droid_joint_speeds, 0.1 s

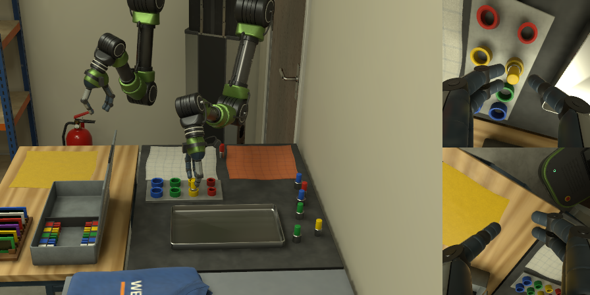R joints -3 6 140 -22 -109 -161, 440 -243 988, 0 0 -100, -86 51 0, 40, tips 0 -29 145, 12 28 146, -12 28 146. L joints -5 22 98 -25 -91 -143, 616 215 897, -4 -3 -100, 78 62 -5, 30, tips 0 24 146, 12 -23 146, -12 -23 147. Torso joints 577. Base. Camera 2124 862 1868, -83 -31 -46, -36 93 2

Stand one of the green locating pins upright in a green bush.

[-0.01, 0.00, 0.00, -0.01, 0.00, 0.00, 0.69, 0.000, 0.000, 0.000, 0.000, 0.000, 0.000, 0.000, 0.000, 0.000, 0.43, 0.00, 0.05, 0.13, 0.06, -0.20, 0.75, 0.000, 0.000, 0.000, 0.000, 0.000, 0.000, 0.000, 0.000, 0.000, 0.000, 0.000, 0.000, 0.00]
